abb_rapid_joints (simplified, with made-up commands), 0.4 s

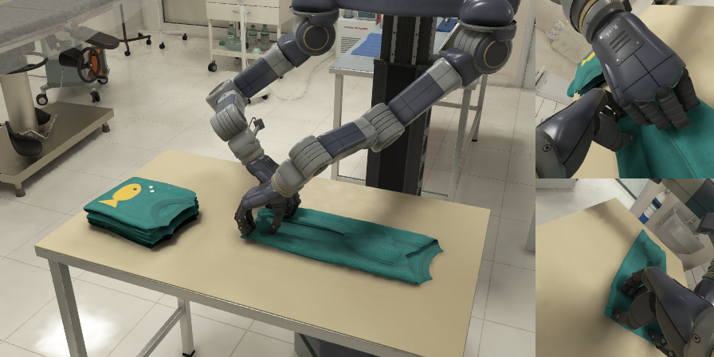R joints 63 52 -83 94 86 -81 -64, 415 -170 18, 0 1 -100, 0 100 1, 36, tips 15 23 124, 21 73 125, 4 74 125, -12 71 122, -28 73 109. L joints -48 58 46 48 -1 -84 -75, 510 -169 17, 0 -1 -100, 0 100 -1, 35, tips 15 -23 124, 21 -73 125, 4 -74 125, -12 -70 122, -28 -72 110. Torso joints 517. Base. Camera 1511 301 729, -80 -37 -47, -41 91 -1
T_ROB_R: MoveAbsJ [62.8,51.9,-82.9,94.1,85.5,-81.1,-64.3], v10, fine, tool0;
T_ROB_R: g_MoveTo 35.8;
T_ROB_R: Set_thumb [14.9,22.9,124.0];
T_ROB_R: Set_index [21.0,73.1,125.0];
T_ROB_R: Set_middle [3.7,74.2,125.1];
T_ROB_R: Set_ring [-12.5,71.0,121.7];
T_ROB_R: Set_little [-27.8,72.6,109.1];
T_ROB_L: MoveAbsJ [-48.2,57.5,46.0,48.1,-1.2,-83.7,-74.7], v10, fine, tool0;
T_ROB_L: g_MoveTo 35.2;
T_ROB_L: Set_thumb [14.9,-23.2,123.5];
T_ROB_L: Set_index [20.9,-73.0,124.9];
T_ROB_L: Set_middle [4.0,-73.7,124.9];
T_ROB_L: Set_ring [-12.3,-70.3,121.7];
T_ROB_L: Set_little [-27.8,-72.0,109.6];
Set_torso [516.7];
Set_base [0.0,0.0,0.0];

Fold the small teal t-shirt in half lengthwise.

T_ROB_R: MoveAbsJ [62.8,51.6,-83.1,93.9,85.3,-80.9,-64.6], v10, fine, tool0;
T_ROB_R: g_MoveTo 9.8;
T_ROB_R: Set_thumb [16.1,38.1,120.9];
T_ROB_R: Set_index [21.0,63.8,123.7];
T_ROB_R: Set_middle [4.2,66.9,123.4];
T_ROB_R: Set_ring [-12.4,65.8,121.7];
T_ROB_R: Set_little [-27.8,67.6,109.1];
T_ROB_L: MoveAbsJ [-48.2,57.3,46.0,47.9,-1.2,-83.5,-74.9], v10, fine, tool0;
T_ROB_L: g_MoveTo 8.9;
T_ROB_L: Set_thumb [16.1,-40.2,120.2];
T_ROB_L: Set_index [20.8,-63.0,123.6];
T_ROB_L: Set_middle [4.0,-68.7,123.9];
T_ROB_L: Set_ring [-12.3,-66.0,121.7];
T_ROB_L: Set_little [-27.8,-68.0,109.6];
Set_base [0.1,0.0,0.0];
